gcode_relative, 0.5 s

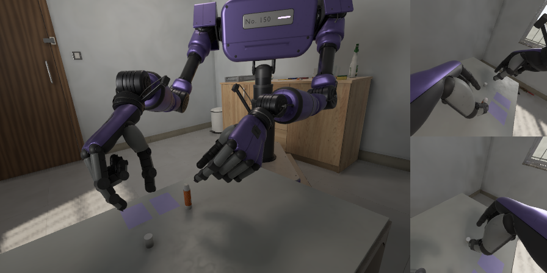R 1010 -436 147, 19 36 -92, 88 -48 -1, 36, tips 26 39 218, 27 125 220, 11 76 129, -17 70 116, -37 69 104. L 861 -287 139, 8 -78 -61, -99 -10 0, 36, tips 26 -39 218, 26 -125 220, 11 -76 130, -18 -70 115, -37 -68 105. Camera 1422 -171 423, -94 -16 -30, -15 99 -7

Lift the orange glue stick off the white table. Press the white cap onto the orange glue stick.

T1 G91 G1 X-0.3 Y-0.1 Z-42.7 A0.0 B0.0 C0.0 S35.6
T2 G91 G1 X0.6 Y0.2 Z-43.2 A0.0 B0.0 C0.0 S35.5
